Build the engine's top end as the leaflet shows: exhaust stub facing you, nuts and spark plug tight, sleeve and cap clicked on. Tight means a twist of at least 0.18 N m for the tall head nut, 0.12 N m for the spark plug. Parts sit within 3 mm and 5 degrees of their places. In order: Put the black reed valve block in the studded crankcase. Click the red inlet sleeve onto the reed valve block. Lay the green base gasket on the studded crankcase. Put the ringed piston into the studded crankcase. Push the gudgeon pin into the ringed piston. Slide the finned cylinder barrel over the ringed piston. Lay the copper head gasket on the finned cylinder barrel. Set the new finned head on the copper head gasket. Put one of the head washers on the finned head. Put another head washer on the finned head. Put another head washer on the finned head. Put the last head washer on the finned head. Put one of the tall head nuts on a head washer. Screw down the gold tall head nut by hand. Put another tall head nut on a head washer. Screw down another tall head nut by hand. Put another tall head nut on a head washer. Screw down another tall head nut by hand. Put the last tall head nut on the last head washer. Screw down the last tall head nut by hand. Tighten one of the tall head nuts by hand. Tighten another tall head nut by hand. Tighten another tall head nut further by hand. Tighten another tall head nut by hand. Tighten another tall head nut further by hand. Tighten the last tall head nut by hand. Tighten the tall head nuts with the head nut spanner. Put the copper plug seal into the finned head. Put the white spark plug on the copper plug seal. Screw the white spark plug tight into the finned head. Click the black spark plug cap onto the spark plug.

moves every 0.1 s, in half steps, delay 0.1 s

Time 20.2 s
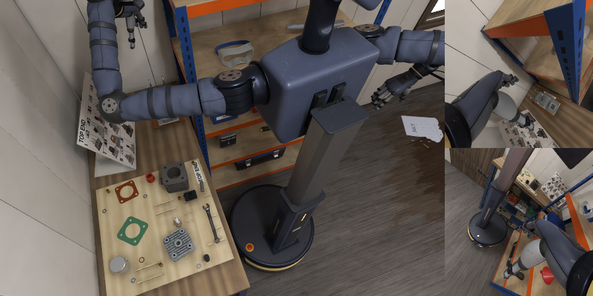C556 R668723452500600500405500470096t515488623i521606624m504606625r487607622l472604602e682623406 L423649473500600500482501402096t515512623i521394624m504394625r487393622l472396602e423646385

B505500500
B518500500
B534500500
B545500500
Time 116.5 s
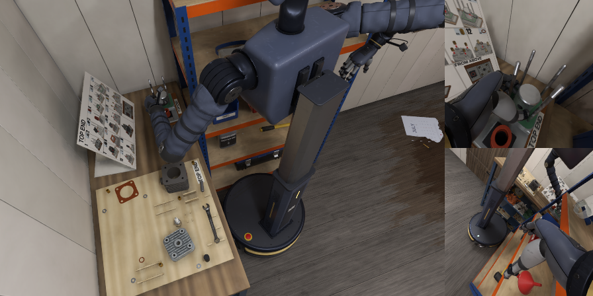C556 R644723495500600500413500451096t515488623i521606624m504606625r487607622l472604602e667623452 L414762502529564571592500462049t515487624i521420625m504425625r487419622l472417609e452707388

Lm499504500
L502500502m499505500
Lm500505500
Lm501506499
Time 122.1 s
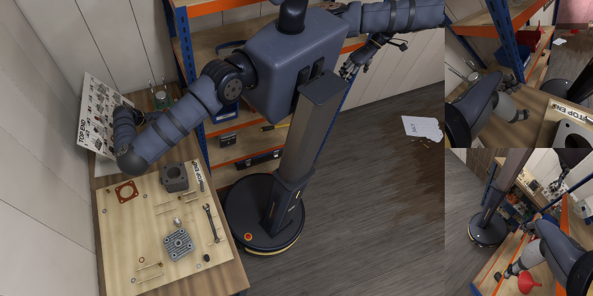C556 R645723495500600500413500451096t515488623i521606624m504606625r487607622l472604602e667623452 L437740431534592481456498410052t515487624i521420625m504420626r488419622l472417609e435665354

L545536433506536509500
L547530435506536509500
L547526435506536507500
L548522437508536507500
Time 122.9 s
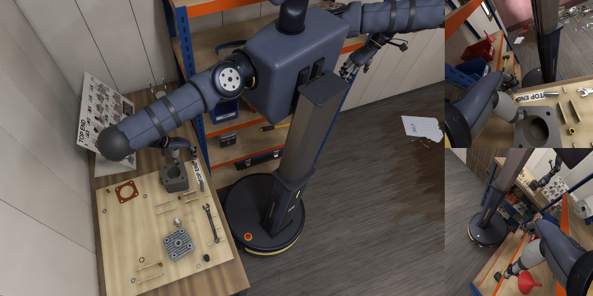C556 R645723495500600500413500451096t515488623i521606624m504606625r487607622l472604602e667623452 L458752403510597478416496446052t515487624i521420625m504420626r488419622l472417609e430643355

L547502453507534503500e490480519
L539504463507532503500e498498502
L533510471504528501500e510520481
L523516483502522500500
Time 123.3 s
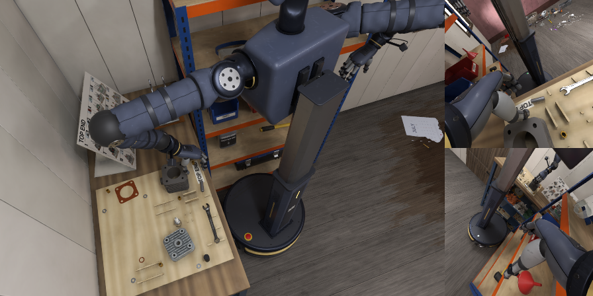C556 R645723495500600500413500451096t515488623i521606624m504606625r487607622l472604602e667623452 L468753393502598482405496469052t515487624i521420625m504420626r488419622l472417609e427638360

L513522493500518500500
L503516497500510500500
hold
hold
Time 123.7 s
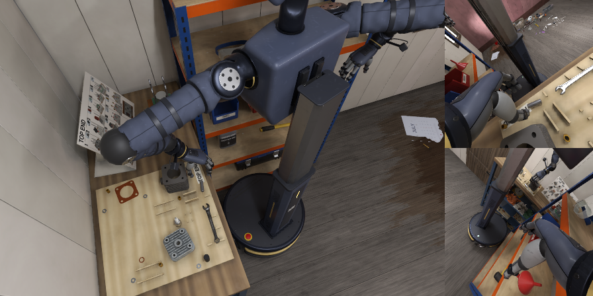C556 R645723495500600500413500451096t515488623i521606624m504606625r487607622l472604602e667623452 L471757391499599483402496482052t515487624i521420625m504420626r488419622l472417609e432647352

hold
hold
hold
hold
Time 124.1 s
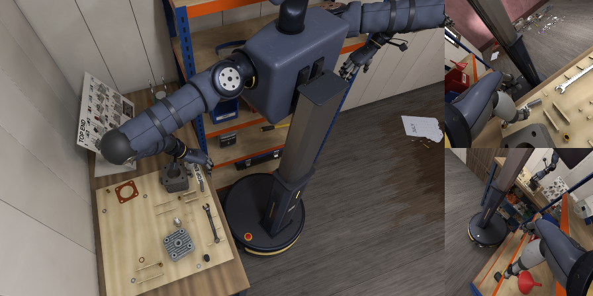C556 R645723495500600500413500451096t515488623i521606624m504606625r487607622l472604602e667623452 L471757391499598483402496482052t515487624i521420625m504420626r488419622l472417609e432647352

hold
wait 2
Lt500503500i500496501m500504498r500501500
Lt500510501i498488501m501521487r500515495l501506500
Lt500519500i496480500m502534468r501534478l504526493
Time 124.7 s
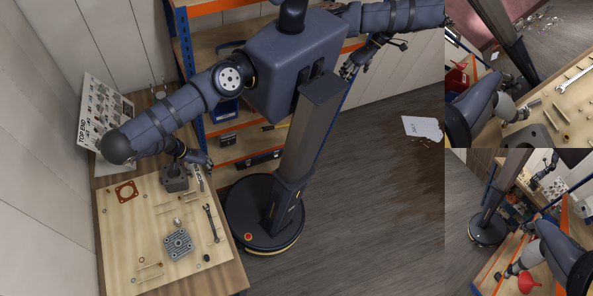C556 R645723495500600500413500451096t515488623i521606624m504606625r487607622l472604602e667623452 L471757391499598483402496482052t515487624i521420625m504420626r488419622l472417609e432647352

Lt500521499i495480498m502527459r502536458l507542473
Lt500515498m502514469r503521456l505534456
Lm501503486r501507473l503515463
Lm500502493l500501479
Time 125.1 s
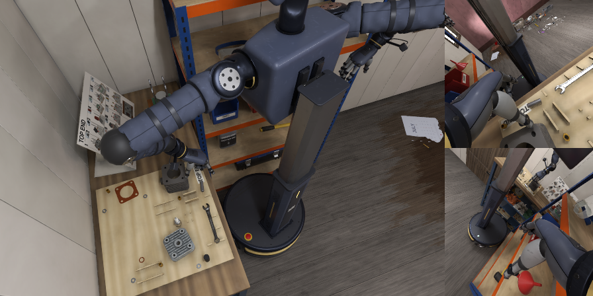C556 R645723495500600500413500451096t515488623i521606624m504606625r487607622l472604602e667623452 L471757391500599483402496482069t515511623i516397625m506456583r490459580l479461581e432647352

Lm500500495r500500498l500499493
Lt500496501i499504501r500499496l500499497
L500506500500502500500t500488502i499512501m500499498r500499496
L500512500t500485500i500512500
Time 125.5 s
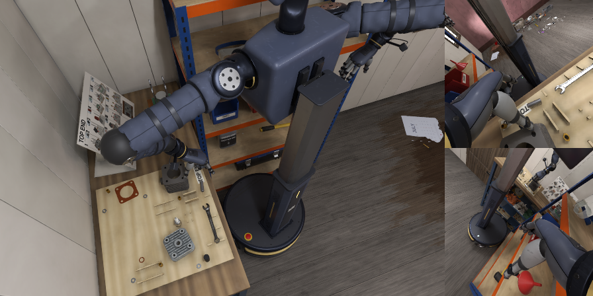C556 R645723495500600500413500451096t515488623i521606624m504606625r487607622l472604602e667623452 L471757391499598483402496482069t515511623i515398625m506457575r490460569l478461560e432647352

L500518498500502500500t500487497i500508498
L499524496500504500500t499487493i500509488
L501534494499504496500t498483487i501511482
L501540494t499485485i501510485
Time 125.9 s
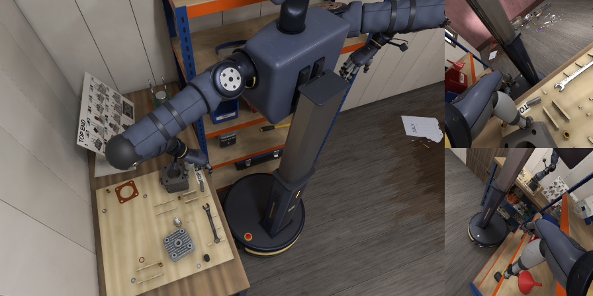C556 R645723495500600500413500451096t515488623i521606624m504606625r487607622l472604602e667623452 L470758391497598483402494484049t517499621i515414622m506456574r490460566l478461560e435651350

L497530497499502496500t501487489i501509493
L499528496t501490496i500504500
L497538497500502498500t500491497i501507497m500500499r500500498l501500499
L498536500t502480493i504519491m500500497r500500497l501500497
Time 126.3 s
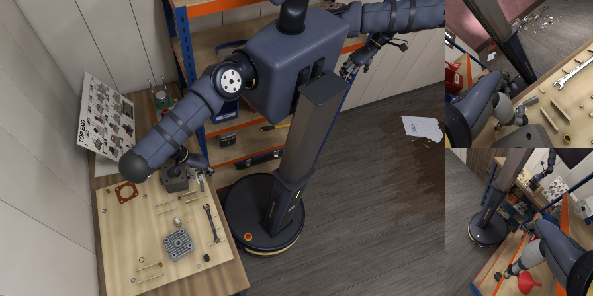C556 R645723495500600500413500451096t515488623i521606624m504606625r487607622l472604602e667623452 L471766390498598482401496485023t516479607i516427608m506456574r490460566l478461560e441661346

L498538500t504470486i506528483r500500497
L500542500t500507502i499497504m500500501r500500501l500500501
L500540500t499514506i497487508
L502538500i497486508r500500502
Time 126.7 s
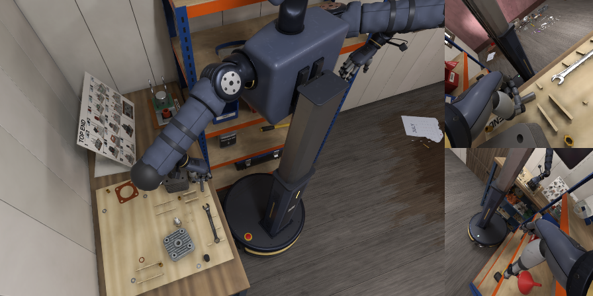C556 R644723495500600500413500451096t515488623i521606624m504606625r487607622l472604602e667623452 L470775390499598482401497486000t518461601i520446600m506456572r490460564l479461558e447671345

L500532500m500500501
L500522500
L500512500
hold
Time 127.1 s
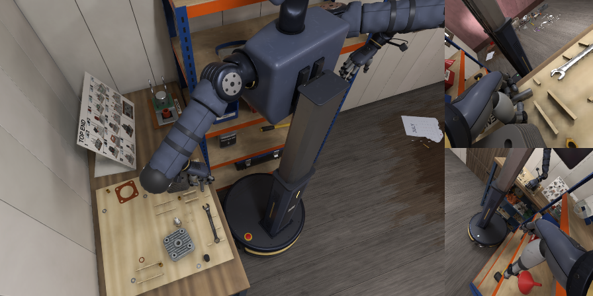C556 R645723495500600500413500451096t515488623i521606624m504606625r487607622l472604602e667623452 L471782390499598482401497486015t517474606i517432608m506456574r490460566l479461559e450677346

hold
L498500500
hold
hold
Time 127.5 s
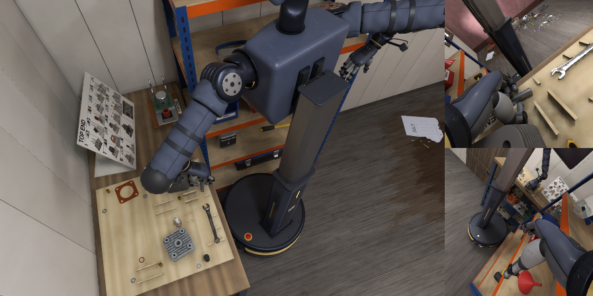C556 R645723495500600500413500451096t515488623i521606624m504606625r487607622l472604602e667623452 L471782390499598482401497486015t517474606i517432607m506456574r490460566l479461559e450678346

hold
hold
L500502500
Li500499501
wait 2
Lt500495500i500504500
Li500505500
hold
Li501505500
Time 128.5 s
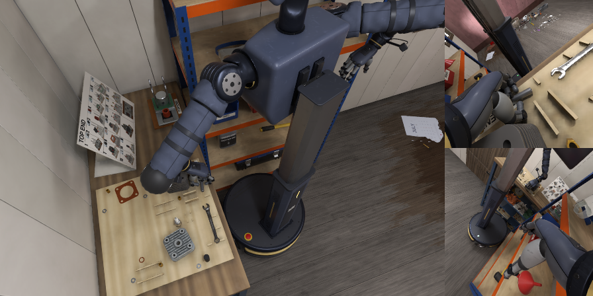C556 R645723495500600500413500451096t515488623i521606624m504606625r487607622l472604602e667623452 L471782390499598482401497486010t517471606i517435607m506456574r490460566l479461559e450678346

L498502498
Lt500498500i500504500
Lt500497500i500504501
Li500504501
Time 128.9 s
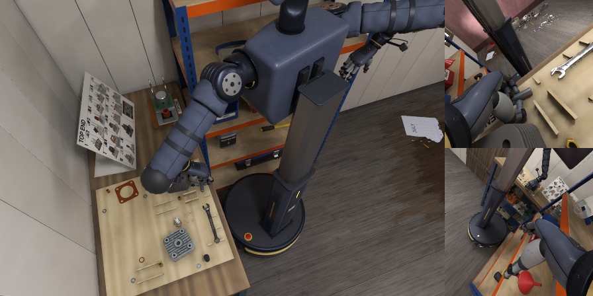C556 R645723495500600500413500451096t515488623i521606624m504606625r487607622l472604602e667623452 L470782390499598482401497486006t517469606i518439607m506456574r490460566l479461559e450678346

Lt501500499i500501499
Lt501494496i501506496m500500498r500500498l500500498
Lt502489494i502510494m500500497r500500497l501500497
L500502500t501488494i502511494m500500497r500500497
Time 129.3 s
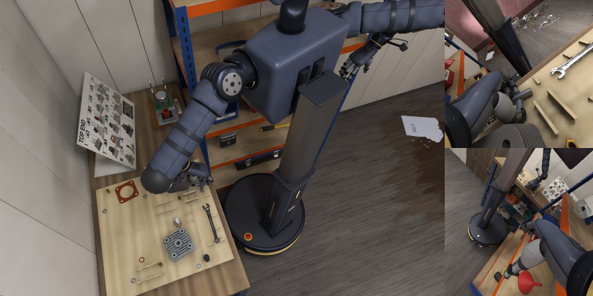C556 R645723495500600500413500451096t515488623i521606624m504606625r487607622l472604602e667623452 L470782390499598482401497486004t517467606i518441607m506456574r490460565l479461559e450678346

Lt501487494i502512494m500500497r500500497l501499497
Lt501488495m500500497r500500497
L500502500m500500497r500500497l500500498
Lm500500497r500500497l500500498
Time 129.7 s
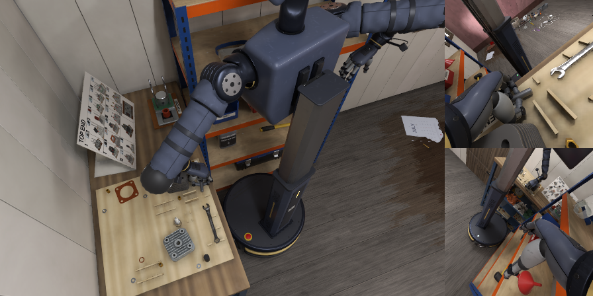C556 R645723495500600500413500451096t515488623i521606624m504606625r487607622l472604602e667623452 L470782390499598482401497486002t517466605i518442606m506456569r490460561l479460555e450678346

hold
Lm500500497r500499497l500499498
hold
Lm500500497
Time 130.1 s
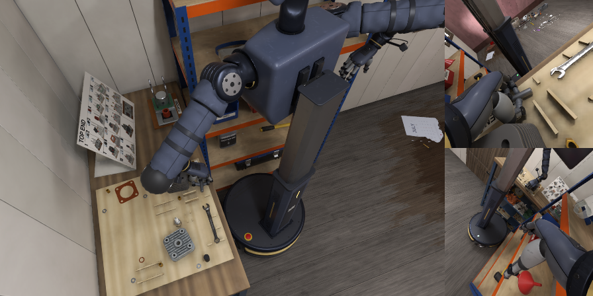C556 R645723495500600500413500451096t515488623i521606624m504606625r487607622l472604602e667623452 L470782390499598482401497486002t517466605i519442606m506456566r490460558l479460553e450678346

Lm500499498r500499499l500499499
hold
hold
Lr499499499
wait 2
L500498500
L500494500
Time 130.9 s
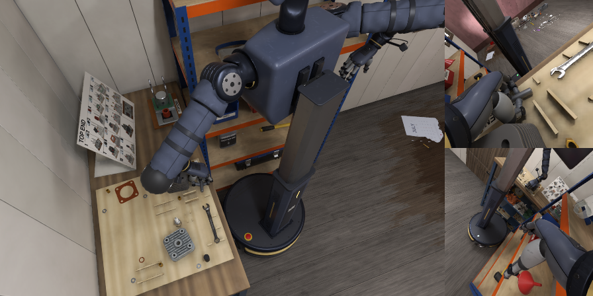C556 R645723495500600500413500451096t515488623i521606624m504606625r487607622l472604602e667623452 L470782390499598482401497486002t517466605i519442606m506455563r490458556l478458551e450678346

L500488500
L500480500t501492496i501509496r500499499
L502458502t501496498i501506498m500500499
L501438506
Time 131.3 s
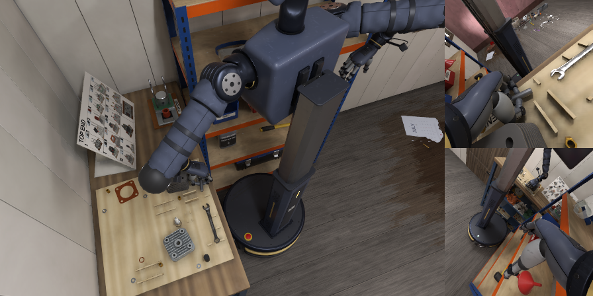C556 R645723495500600500413500451096t515488623i521606624m504606625r487607622l472604602e667623452 L470780390499598482401497486002t517466606i518442607m506455563r490458556l478458551e449676346

L495432534500502502500i501506497
L489436564499502504500t500495498i501507496
L478442580i501506496
L467448583499500504500
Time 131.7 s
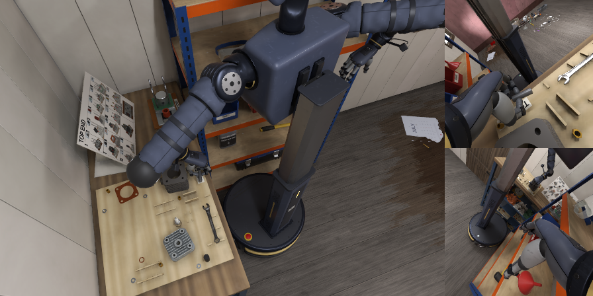C556 R645723495500600500413500451096t515488623i521606624m504606625r487607622l472604602e667623452 L469766397497598482401495487003t518466606i518441608m507455562r490457555l478458551e443668347

L456452581499498504500t501495498
L451454576497496505500i501506497
L446456573497496507500
L442456572499496506500m500500501
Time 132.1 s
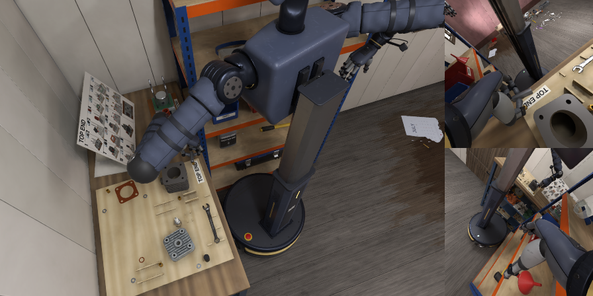C556 R645723495500600500413500451096t515488623i521606624m504606625r487607622l472604602e667623452 L460755415494598480401491486003t517466606i518442607m507455562r490457555l478458551e441674353

L439456570499494504500
L435458567497492505500
L432458564497492507500
L431456562499492506500
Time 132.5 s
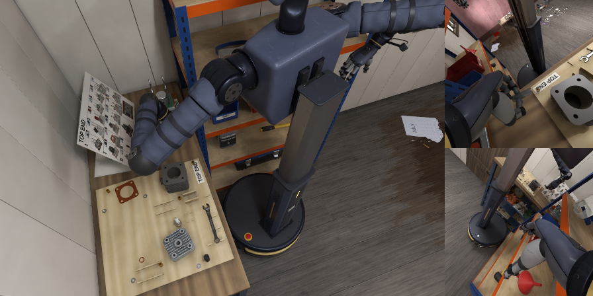C556 R645723495500600500413500451096t515488623i521606624m504606625r487607622l472604602e667623452 L446746430491597479403487481003t517466606i518442607m506455563r490457555l478458551e437681363

L431456558499492506500
L428456556497490507500
L425454553497490507500e475496563
L425452551497490507500e468478560
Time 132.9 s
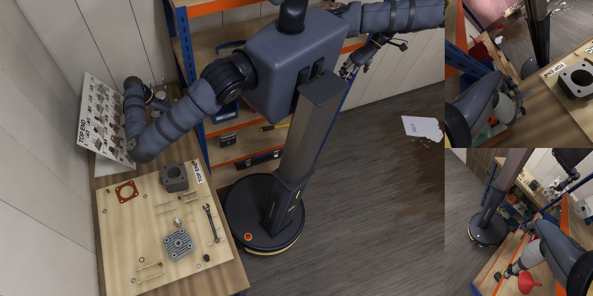C556 R645723495500600500413500451096t515488623i521606624m504606625r487607622l472604602e667623452 L433737441489597477404483476003t517466606i518442607m506455563r490457555l478458551e433684376

L425450549497488507500e465464557
L422450545497486507500e469464556
L421448539497486507500e472462553
L422444535497486507500i501507496e472452551
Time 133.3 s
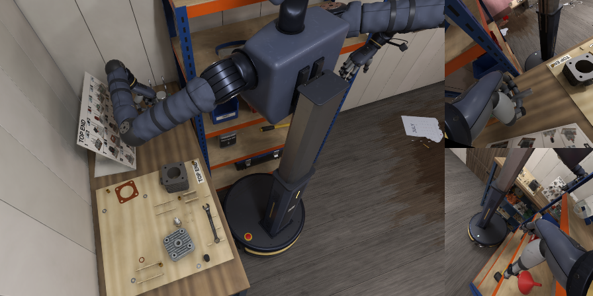C556 R645723495500600500413500451096t515488623i521606624m504606625r487607622l472604602e667623452 L413725453487595473408478467003t517466606i518442607m506455563r490457555l478458551e426678389

L423440531497484507500t501493497i502508496e476452550
L423438525497484507500t500495498i501506497e480452549
L424434518497484507500t500494497i501507496e483448545
L427428512497482507500t501492496i502509495e485446544
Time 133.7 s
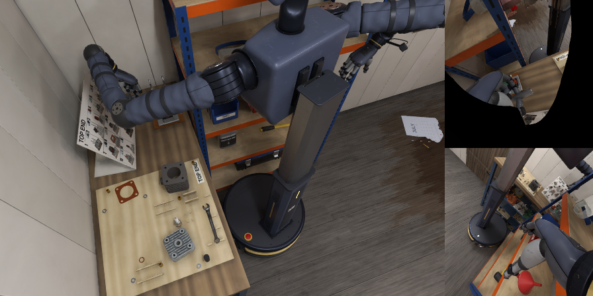C556 R645723495500600500413500451096t515488623i521606624m504606625r487607622l472604602e667623452 L396713459486594469414474457003t517466606i519442607m506455563r490457555l478458551e420668400

L435424502497480507500t501491496i502510495e487444534
L443422490495478505500t501490495i502511493e490442522
L457426479495480505500t501491496i501510494e491450508
L472434473497482505500t501495498i501506497m500500499e494458489
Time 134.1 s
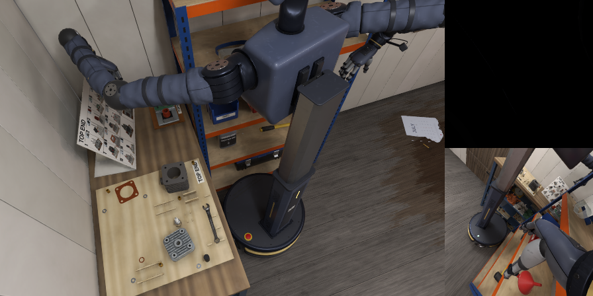C556 R645723495500600500413500451096t515488623i521606624m504606625r487607622l472604602e667623452 L382696459488593465422469445002t517466606i519442607m506455563r490457555l478458551e417655408

L485450468497484505500e495470475
L495464468497486503500e496478470
L500482482e498486480
Lt501495498e500494492
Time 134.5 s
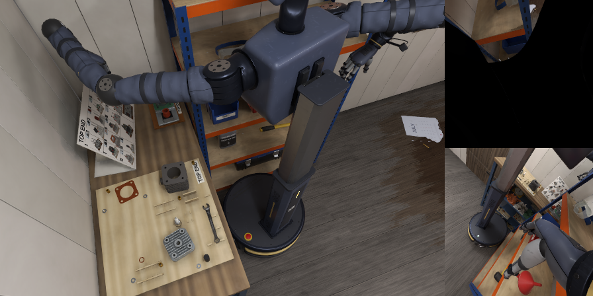C556 R645723495500600500413500451096t515488623i521606624m504606625r487607622l472604602e667623452 L378686453490592462430466438003t517466606i518442607m507455562r490457555l478458551e416648404

L500500502
hold
hold
hold
